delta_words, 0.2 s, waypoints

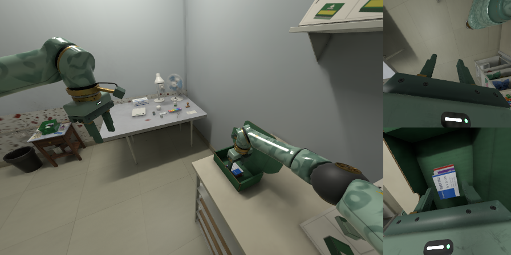R 231 539 444, -1 100 5, 91 -2 41, 69. L -279 246 331, -1 100 0, -11 0 -99, 50. Base. Head 6 34. Camera 1418, 0 56 83, 100 0 0

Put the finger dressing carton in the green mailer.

R right 1 up 61 near 8 cw 1 L right 0 B500500500
